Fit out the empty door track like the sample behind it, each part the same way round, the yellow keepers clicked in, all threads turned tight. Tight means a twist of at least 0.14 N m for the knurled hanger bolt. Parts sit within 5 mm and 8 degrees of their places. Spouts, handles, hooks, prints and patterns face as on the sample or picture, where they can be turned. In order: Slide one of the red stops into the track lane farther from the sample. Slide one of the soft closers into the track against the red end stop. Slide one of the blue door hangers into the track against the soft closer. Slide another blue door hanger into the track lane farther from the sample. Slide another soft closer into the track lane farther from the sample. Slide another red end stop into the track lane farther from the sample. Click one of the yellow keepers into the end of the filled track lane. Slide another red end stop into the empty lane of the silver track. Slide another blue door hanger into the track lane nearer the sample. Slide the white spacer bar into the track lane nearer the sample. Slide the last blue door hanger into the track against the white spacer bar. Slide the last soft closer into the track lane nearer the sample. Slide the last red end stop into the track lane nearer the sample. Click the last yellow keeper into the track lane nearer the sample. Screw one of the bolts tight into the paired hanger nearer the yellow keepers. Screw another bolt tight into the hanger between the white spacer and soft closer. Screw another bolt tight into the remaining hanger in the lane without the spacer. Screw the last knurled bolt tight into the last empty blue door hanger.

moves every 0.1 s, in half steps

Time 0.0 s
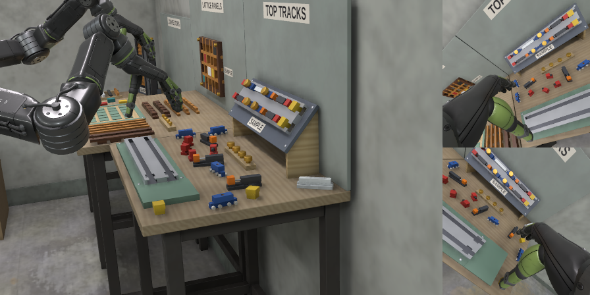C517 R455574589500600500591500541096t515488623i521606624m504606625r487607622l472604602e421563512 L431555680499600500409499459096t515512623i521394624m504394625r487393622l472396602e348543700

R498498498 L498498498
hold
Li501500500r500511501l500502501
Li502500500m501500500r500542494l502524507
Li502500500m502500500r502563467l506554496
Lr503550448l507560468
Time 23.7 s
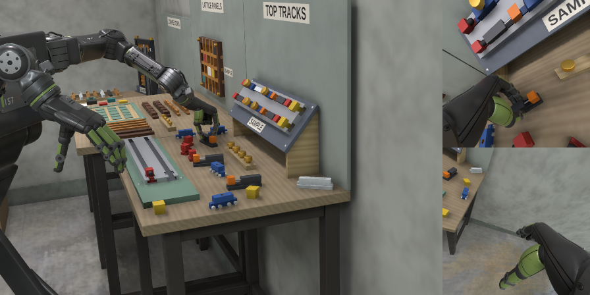C517 R436579500501600501600499495096t515488623i521606624m504606625r487607622l472604602e344561485 L481624706501600501411501454015t515471624i524440625m506441625r490459566l479461560e402548739

Lt502478492i499509496m499511495l500500497
L498490498m499512495r500500497
L497474496t501480493i499510497r500500497l501500498
L493452483l501499498
L487432458r500500497l501499498
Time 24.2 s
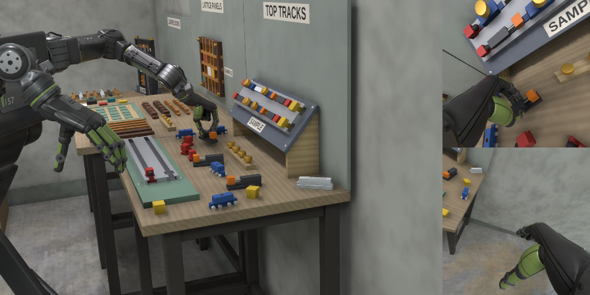C517 R437579500501600501600499495096t515488623i521606624m504606625r487607622l472604602e344561485 L480621705501600501411501454013t516468624i524440625m505441625r490459561l479460556e401548740

L481432434
L476448415r499499497l500500498
L473470405
Re502500500 L472488403l500500498e567484465
L474498403e576476455
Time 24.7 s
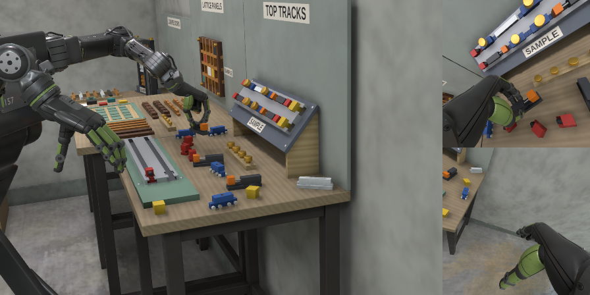C517 R436579500501600501600499495096t515488623i521606624m504606625r487607622l472604602e344561485 L474608681501600501411502454012t516468624i524440625m505441626r490459557l479459553e413545734

L474496403r500499499l500499498
L472498403
L473498405
L472498403t500480493m500512494r500499499
L473498405498502500500e569492410
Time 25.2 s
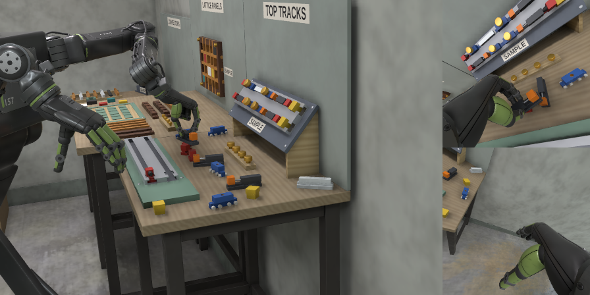C517 R436579500501600501600499495096t515488623i521606624m504606625r487607622l472604602e344561485 L467608655501600502411502454012t516468624i524440625m506441625r490458556l478459551e435541716

L473498405e562490407
L475498405e556494398
L472498403e550500393
L473496405e539500392
L473498405e531504394
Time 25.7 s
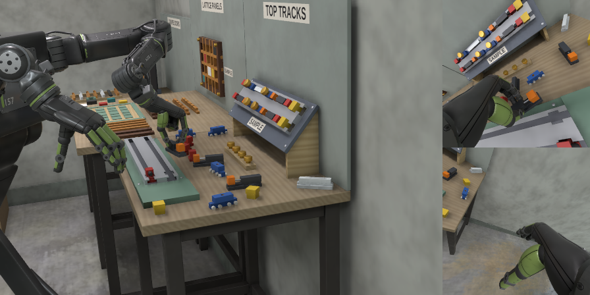C517 R436579500501600501600499495096t515488623i521606624m504606625r487607622l472604602e344561485 L461608628501600501411502455012t515468624i524440625m506441625r490457556l478458551e449540688

Re502502500 L475498405e522486387
L475498407e510482387
L473498407500502500500e503486394
L474506411e496486397
L477526421e491504406
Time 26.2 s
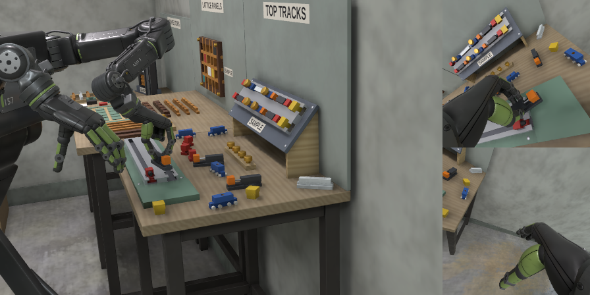C517 R436579499501600501600499495096t515488623i521606624m504606625r487607622l472604602e344561485 L454609601502600502411502455012t515468624i524440625m506441625r490457556l478458551e452536657

L485542442
L491548469
L496542490
L498526500
L499510504
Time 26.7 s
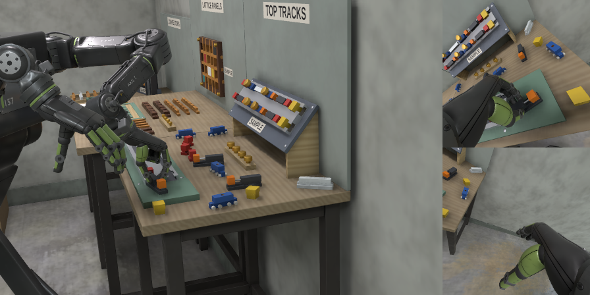C517 R436579500501600501600499495096t515488623i521606624m504606625r487607622l472604602e344561485 L452620592501600502411502455012t515468624i524440625m506441625r490457556l478458551e451544647

hold
hold
hold
hold
L501500506
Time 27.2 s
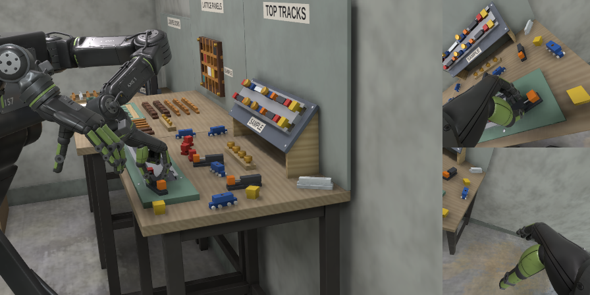C517 R436579500501600501600499495096t515488623i521606624m504606625r487607622l472604602e344561485 L452620592501600501411502455012t515468624i524440625m506441625r490457556l478458551e451544647

hold
hold
hold
L498498511500504500500
L497498517500508500500
L500498514
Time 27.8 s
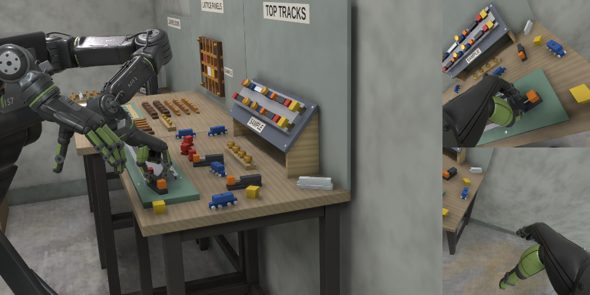C517 R436579499501600501600499495096t515488623i521606624m504606625r487607622l472604602e344561485 L452620594501600502409502458012t515468624i524441625m506442625r490457556l478458551e451543649

L506498509500504500500
L505498505
L503498504500502500500
L499498506500506500500
L495498507498512498500
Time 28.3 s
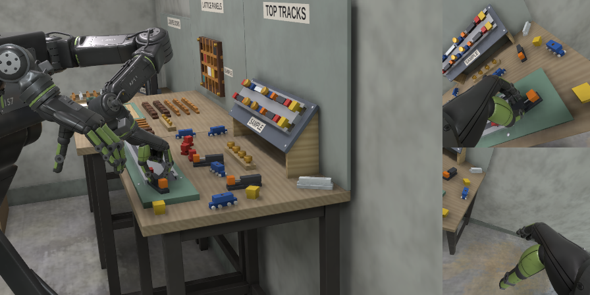C517 R436579499501600501600499495096t515488623i521606624m504606625r487607622l472604602e344561485 L452620595501600502408502461012t516469624i524440625m506442625r490457556l478458551e451543651

L489500508498520498500
L485498510500524500500e499486508
L485498521500516500500
L487498531500508500500
L486498541t499480493
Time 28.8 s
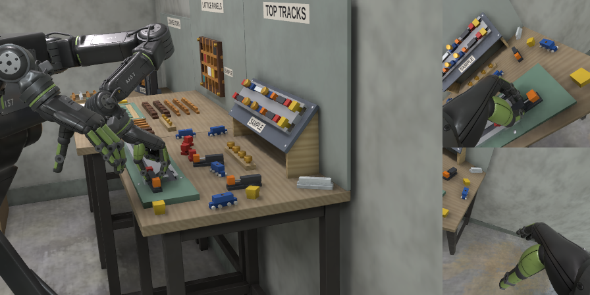C517 R436579500501600501600499495096t515488623i521606624m504606625r487607622l472604602e344562485 L449620599502600501403502476012t516469624i524440625m506442625r490457556l478458551e452540656

L484498551
L480498566
L477500573
L482500562e498494541
L487498543
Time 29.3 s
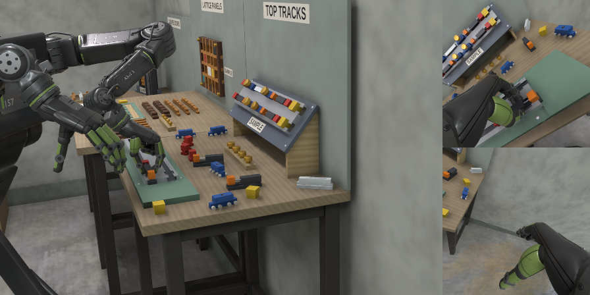C517 R436579500501600501600499495096t515488623i521606624m504606625r487607622l472604602e344562485 L445620614502600500403502476012t515469624i524441625m506442625r490457556l478458551e453540668

L493498521
L497500509t499485496i499507498m500510496
L499500504t500495499i499502499m500503499
Lt500501500i500499500m500499500
Lt500503500i500496500m499497500
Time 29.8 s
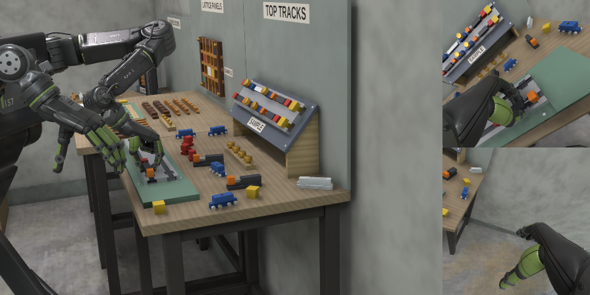C517 R436579499501600501600499495096t515488623i521606624m504606625r487607622l472604602e344562485 L443620618502600501403502476015t515470624i524440625m506441625r490457556l478458551e452539671

Lt500504500i500495500m500495500
Lt500506500i500493500m500490500r500500503l500500503
Lt500503500m500493500r500501504l500501503
Lt500501500r500502507l501502506
Lt500499500r500501504l500501503
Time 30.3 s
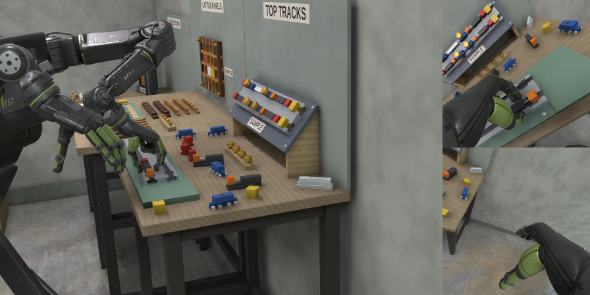C517 R436579500501600501600499495096t515488623i521606624m504606625r487607622l472604602e344562485 L443620618502600501403502476028t515476624i524432625m506432625r490458559l478459554e452539670

Lr500499503
Lr500500502l500500502
hold
hold
L499484506500496500500r500501502l500500501
L500470512500492500500t500502500i500498500m500498500
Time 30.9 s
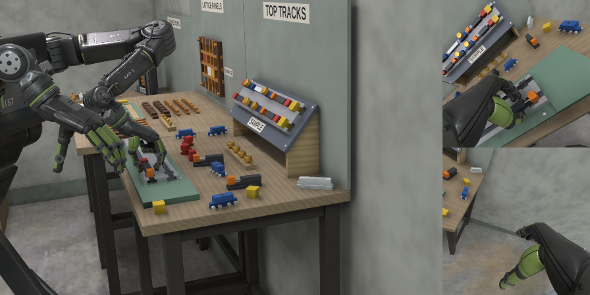C517 R436579500501600501600499495096t515488623i521606624m504606625r487607622l472604602e344562485 L443619619502600501403502475028t515475624i524432625m506432625r490459565l478460558e452539671

L503468534500482500500l501500501
L507472558500470500500
L511484581500464500500e490488564
L515494593500464500500l500501501
L516498597500464500500
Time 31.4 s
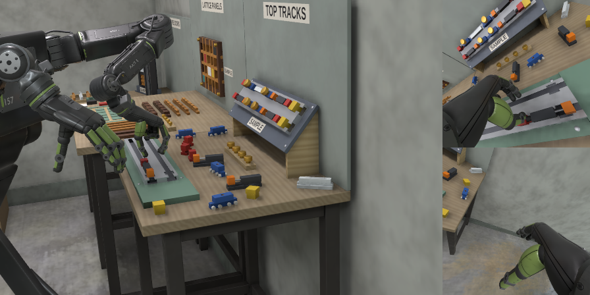C517 R436579500501600501600499495096t515488623i521606624m504606625r487607622l472604602e344561485 L445614633501600501412502453032t515477624i524430625m506430625r490460566l479460559e450536686

L514500599500464500500
L514500597500464500500
L514500597500464500500e455502586
L514498597502464500500e451500583
L513498595502464500500e446506580
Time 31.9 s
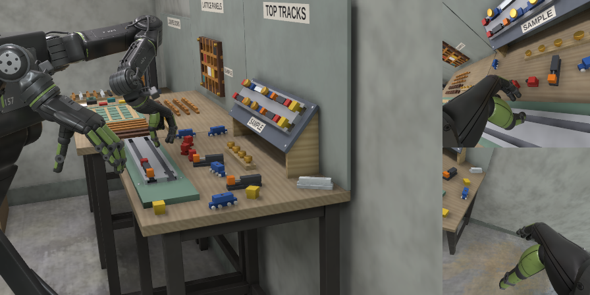C517 R436579500501600501600499495096t515488623i521606624m504606625r487607622l472604602e344561485 L450614662501600502436502423032t515477624i524430625m506430625r490460566l479461560e438537711

L515498595500464500500e439508577
L515498595500466500500
L513498595502466500500
L513500595502464500500
L515498595502464500500
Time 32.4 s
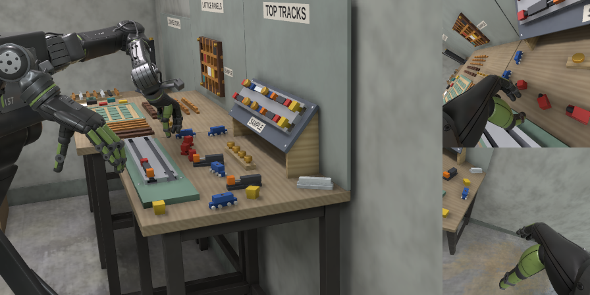C517 R436579500501600501600499495096t515488623i521606624m504606625r487607622l472604602e344561485 L454614688500600502465502406032t515477624i524430625m506430625r490460566l479461560e420542730

L513498595500464500500
L513498595500464498500
L513498595502464498500
L513498595502464500500
L513500593502464500500
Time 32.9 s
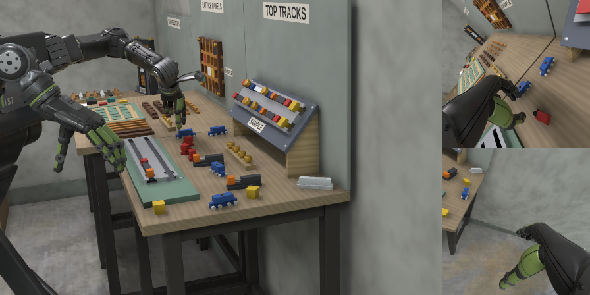C517 R436579500501600501600499495096t515488623i521606624m504606625r487607622l472604602e344561485 L458614712499600502496502400032t515477624i524430625m506430625r490460566l479461560e405547738

L511508581502466500500
L510516563500468500500
L506514538500478500500
L500508514502490500500
L498502502502496498500
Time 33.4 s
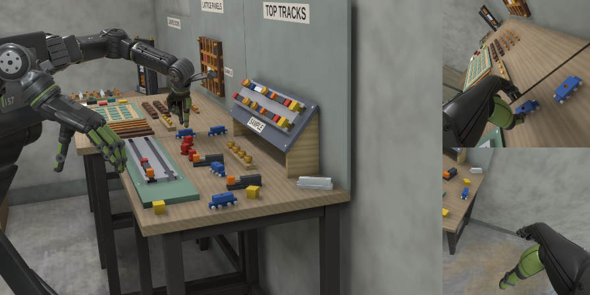C517 R437579500501600501600499495096t515488623i521606624m504606625r487607622l472604602e344561485 L461617729498600502523502403032t515477624i524430625m506430625r490460566l479461560e405547738

hold
hold
hold
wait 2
L498498498
L495498497
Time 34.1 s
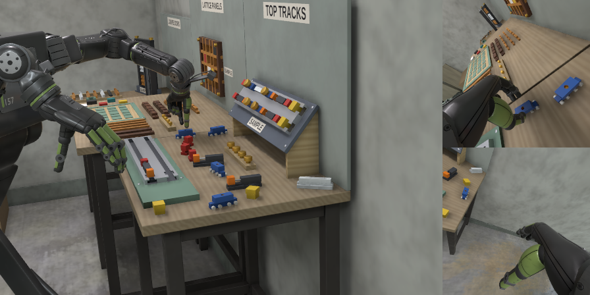C517 R436579500501600501600499495096t515488623i521606624m504606625r487607622l472604602e344561485 L461618729499600502524502403032t515477624i524430625m506430625r490460566l479461560e405547738

hold
hold
hold
L498516500
L498534500
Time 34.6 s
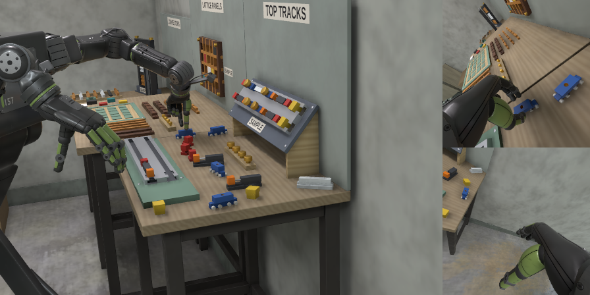C517 R436579500501600501600499495096t515488623i521606624m504606625r487607622l472604602e344561485 L461620728499600502524502403032t515477624i524430625m506430625r490460566l479461560e405547738

L498530498
L498516498
L498506500500500500500
hold
hold
Lt500495500i500504500m500505500
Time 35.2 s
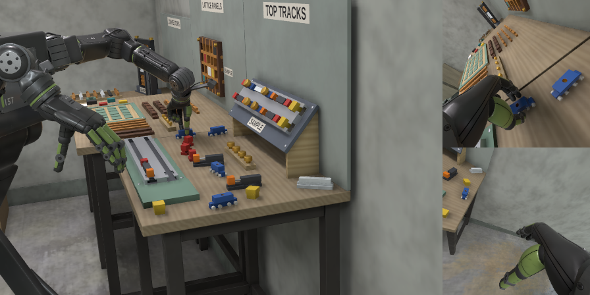C517 R436579500501600501600499495096t515488623i521606624m504606625r487607622l472604602e344561485 L461624728499600502524502403032t515477624i524430625m506430625r490460566l479461560e407547737

hold
Lt500495500i500504500m500505500
Lt500495500i500504500m500505500
Lt500496500i500504500m500505500
Lt500496500i500505500m500505500
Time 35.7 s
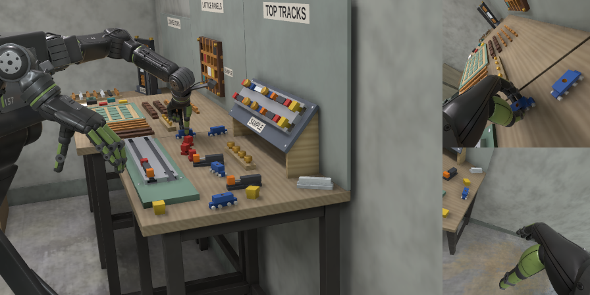C517 R436579500501600501600499495096t515488623i521606624m504606625r487607622l472604602e344561485 L461624728499600502524502403018t515470625i524436625m506437626r490460566l479461560e407547737

Lt500501500i500505500m500500499
Lt500495499i499501500m500503499
Lt501486496i499504498m500506497r500500498l500499498
Lt502478492i499507497m500510496r500500497l501500497
L498494498t502478492i499509497m500511496r500500497l501500497
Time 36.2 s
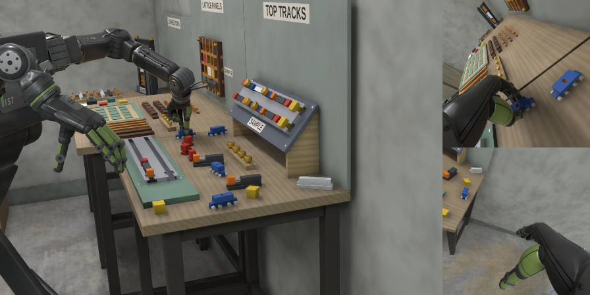C517 R436579500501600501600499495096t515488623i521606624m504606625r487607622l472604602e344561485 L461624728499600502524502403015t515468624i524438625m506438625r490460564l479461558e407547737

L497480496i498510497r500500497l501499497
L496462490500504500500m499512495r500500497l501500497
L495440466500514500500r500500497l500500498
L492426438500522500500r500500497l500500498
L490442414500526500500
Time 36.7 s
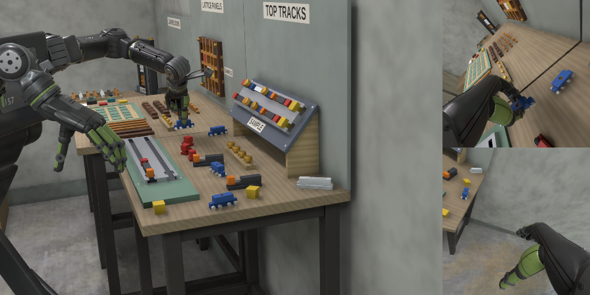C517 R436579500501600501600499495096t515488623i521606624m504606625r487607622l472604602e344561485 L460612721499600502514502401015t516468624i523438625m507438626r490460560l479461554e405547738

L492464400500528500500r500499497l500499498
L491484394500528502500
L491494396500528500500
L489498396500528500500r499499499l500499499
L489498396498528500500e568480446
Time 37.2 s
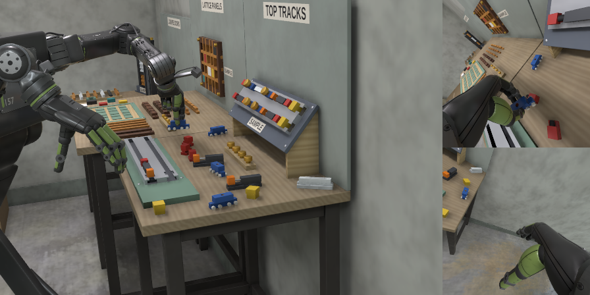C517 R437579500501600501600499495096t515488623i521606624m504606625r487607622l472604602e344561485 L458608693500600503487503401014t516468624i523438625m507438626r490459557l479459552e420543730

L489498396498528500500
L492496398500528500500r500498499l500499499
L491498396500530500500
L490498398498528500500
L489498396498528500500e557486416
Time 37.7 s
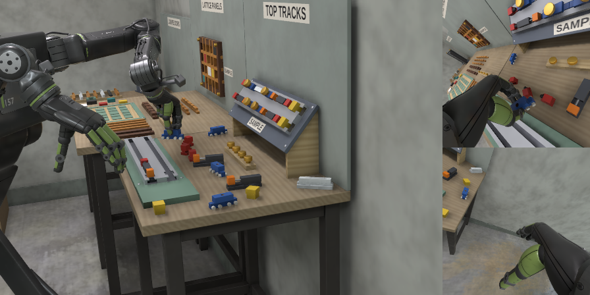C517 R436579500501600501600499495096t515488623i521606624m504606625r487607622l472604602e344561485 L456608664500600503461503408014t516468624i523438625m507438626r490457556l478458551e438539711

L489498396498528500500e552476407
L492498398500528500500e545470400
L492498400500528500500e535480403
L492496398498528500500e527476401
L490498398498528500500e518474398
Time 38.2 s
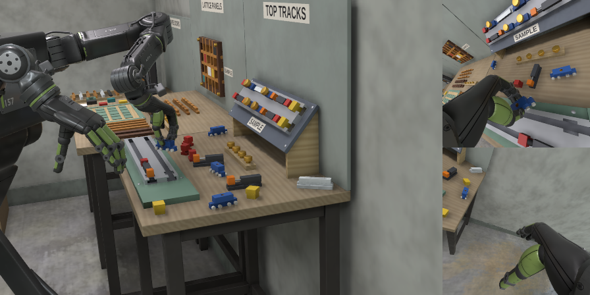C517 R436579500501600501600499495096t515488623i521606624m504606625r487607622l472604602e344561485 L454608635501600503438503422014t516468624i523438625m507438626r490457556l478458551e450533683

L492496398500530500500e510480401
L490498398500530500500
L492496400498528500500
L492500402498528500500
L491514408498528500500
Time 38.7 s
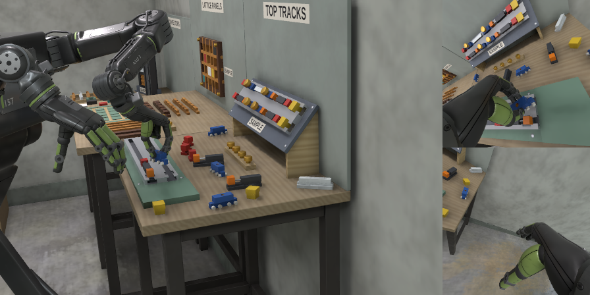C517 R436579499501600501600499495096t515488623i521606624m504606625r487607622l472604602e344561485 L452608606501600503419502442014t516468624i523438625m507438626r490457556l478458551e451532657

L493530416498528500500
L495546446498520498500
L497552478498510498500
L497538496
L500520502
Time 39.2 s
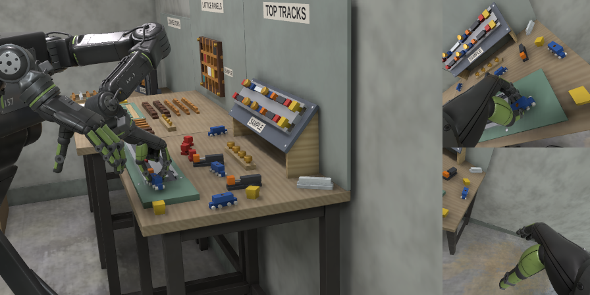C517 R436579500501600501600499495096t515488623i521606624m504606625r487607622l472604602e344561485 L451619593501600502411502455014t516468624i523438625m507438626r490457556l478458551e450540646

L499506504500500500500
Lt501480493i499510497m499512494
L498498502
hold
hold
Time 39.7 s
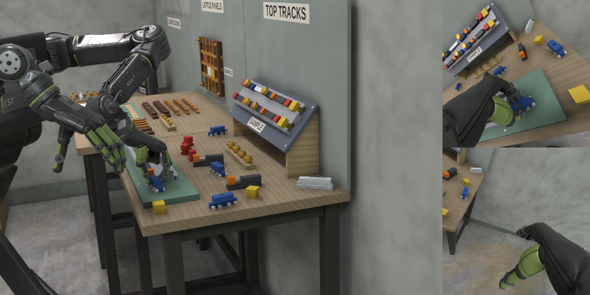C517 R436579500501600501600499495096t515488623i521606624m504606625r487607622l472604602e344561485 L451620593501600502411502455014t516468624i524438625m506439625r490457556l478458551e450540646

hold
L499498504
L499498506
hold
L501498504
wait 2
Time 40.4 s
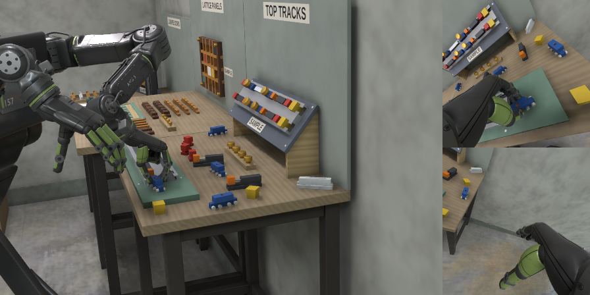C517 R436579500501600501600499495096t515488623i521606624m504606625r487607622l472604602e344561485 L451620594501600502411502455014t516468624i524438625m506439625r490457556l478458551e450540646

L497498507500504500500
L496498513
L500498512500502500500
L505498507
L505498505500502500500
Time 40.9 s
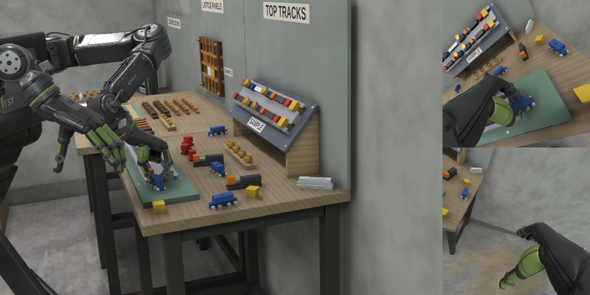C517 R436579500501600501600499495096t515488623i521606624m504606625r487607622l472604602e344561485 L452620595501600502410502457014t516468624i524438625m506439625r490457556l478458551e451540648

L501498506500504500500
L497498507500508500500
L493498507500512500500
L489498508500518500500
L487498508500522500500
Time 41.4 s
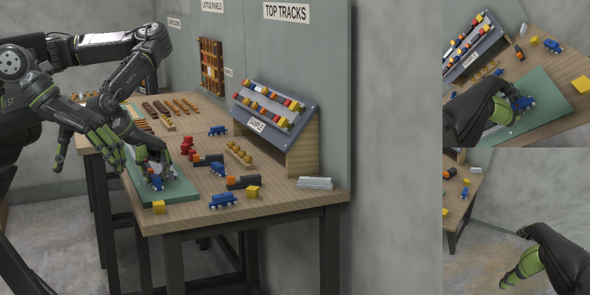C517 R436579500501600501600499495096t515488623i521606624m504606625r487607622l472604602e344561485 L450620597501600502405502468014t516468624i524438625m506439625r490457556l478458551e451539650

L487498518498516500500
L486498529498508500500t499480493i499509497
L488498536
L486498541
L484498551e501492528
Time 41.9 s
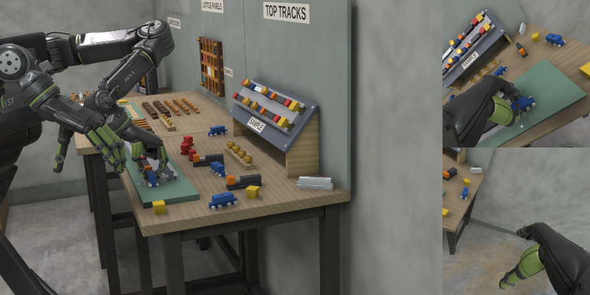C517 R436579500501600501600499495096t515488623i521606624m504606625r487607622l472604602e344561485 L447620604501600501404501474014t515468624i524438625m506439625r490457556l478458551e452538658

L483498557
L485498547
L491498530
L495498517502500500500
Lt500485495i499507498m499509496
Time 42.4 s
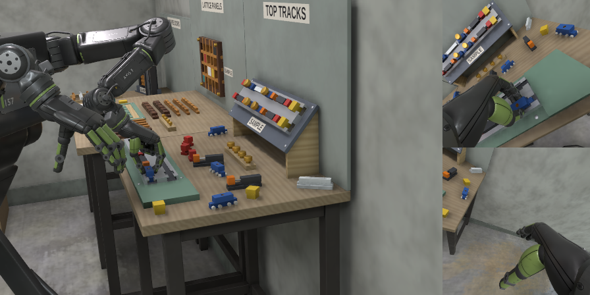C517 R436579500501600501600499495096t515488623i521606624m504606625r487607622l472604602e344561485 L444620614501600501404502473014t515468624i524438625m506439625r490457556l478458551e452537665

Lt500495499i500502499m500503499
Lt500501500i500499500m500499500
Lt500503500i500497500m500497500
Lt500504500i500495500m500495500
Lt500506500i500493500m500493500r500502504l500502503
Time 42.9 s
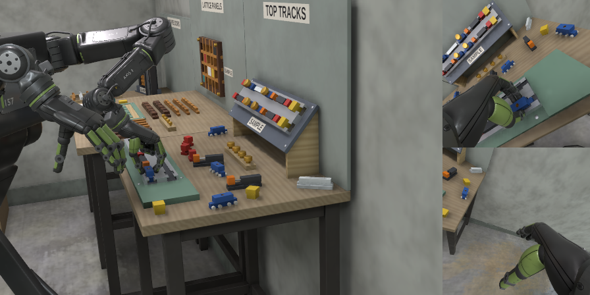C517 R436579500501600501600499495096t515488623i521606624m504606625r487607622l472604602e344561485 L444620614501600501404502473023t515472624i524434625m506434625r490457556l478458551e452537664

Li500495500m500495500r500501503l500501503
Lt500502500i500498500r500502507l501502505
Lr500500504l501501502
Lr500500504l500500502
Lr500500502l501501503
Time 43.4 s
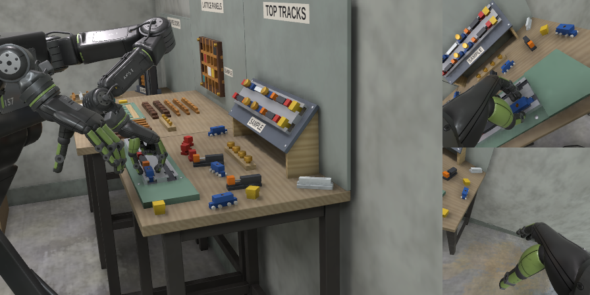C517 R436579500501600501600499495096t515488623i521606624m504606625r487607622l472604602e344561485 L444620614501600501404502473030t515476625i524431625m506431625r490459563l478460556e452537664

Lr500500502
Lr500500502l501501503
L501496504r500501501
L505482505r500501501l500500501
L513470508498496500500t500501500i500499500m500499500
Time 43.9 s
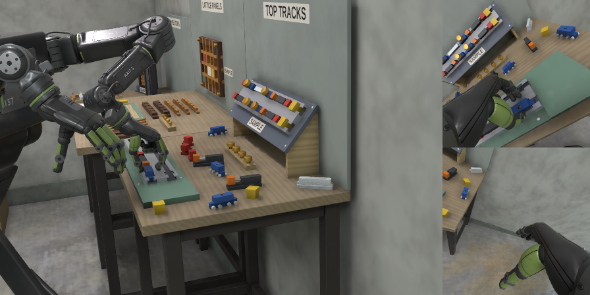C517 R436579500501600501600499495096t515488623i521606624m504606625r487607622l472604602e344561485 L445618614501600501404502473030t515476625i524431625m506431625r490460566l479461559e452536665

L543468517500492500500
L575476524500490500500e494476550
L594486531500490500500e492482554
L603494534500490498500e492492552
L605498536500488498500e494502537
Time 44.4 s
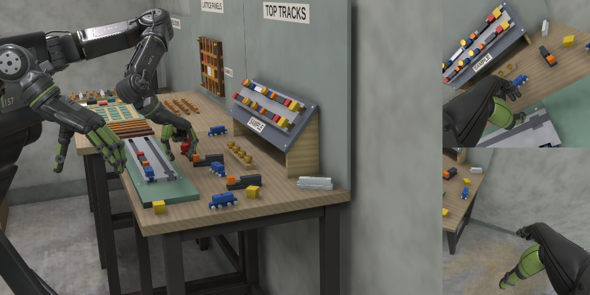C517 R436579500501600501600499495096t515488623i521606624m504606625r487607622l472604602e344561485 L468614621501600501407502464032t515476625i524430625m506430625r490460566l479461559e450531678

L603498534500488500500e495502531
L596506531500488500500e499510516
L584516529500490498500e501516506
L554514520500494498500
L524510510500496498500
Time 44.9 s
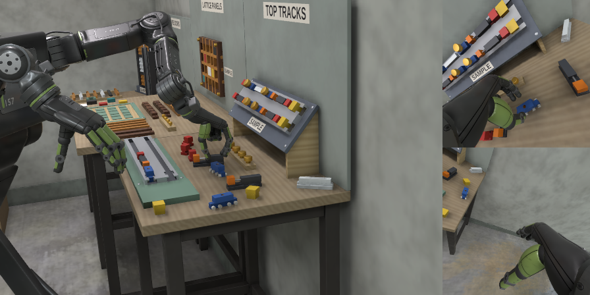C517 R436579500501600501600499495096t515488623i521606624m504606625r487607622l472604602e344561485 L490617628501600502410501456032t515476625i524430625m506430625r490460566l479461559e450534683

hold
L498500500
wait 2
L498498502
hold
L498508502
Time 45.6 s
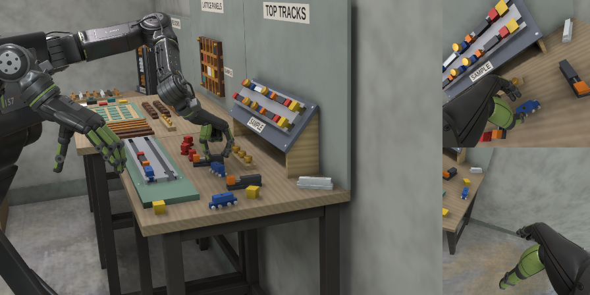C517 R436579500501600501600499495096t515488623i521606624m504606625r487607622l472604602e344561485 L490618628501600502411502455032t515476625i524430625m506430625r490460566l479461559e450534682

L498528502
L498536502
L498526502
L498510502
hold
